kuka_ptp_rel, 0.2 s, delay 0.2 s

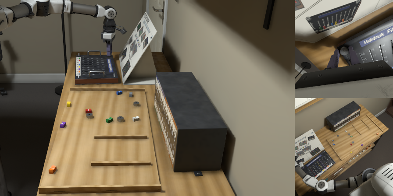R joints -74 95 105 55 77 81 26, 693 492 851, 0 0 -100, -10 -99 0, 31. Torso joints 626. Base. Camera 874 -1287 1462, 2 89 -45, 100 0 5

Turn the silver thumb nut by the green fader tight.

PTP_REL {A1 -0.03, A2 0.70, A3 1.25, A4 0.48, A5 -1.16, A6 -1.00, A7 -25.39}
